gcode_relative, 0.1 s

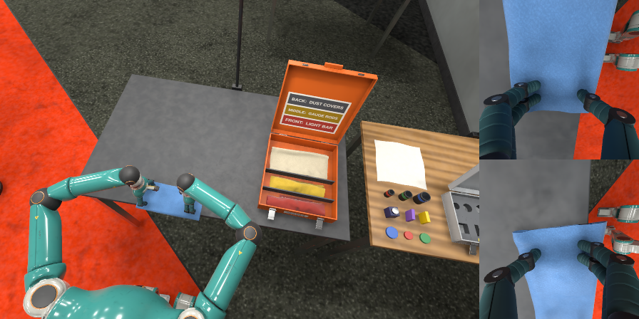R 540 -85 19, -1 0 -100, -100 0 1, 56, tips 0 -37 146, 12 36 147, -12 36 147. L 531 130 19, 1 -1 -100, -100 -1 -1, 56, tips 0 37 145, 12 -36 147, -12 -36 147. Base. Camera 227 -304 1124, 46 4 -89, 18 -98 5

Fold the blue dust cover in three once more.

T1 G91 G1 X0.0 Y0.0 Z0.0 A0.0 B0.0 C0.0 S56.6
T2 G91 G1 X0.0 Y0.0 Z0.0 A0.0 B0.0 C0.0 S55.6
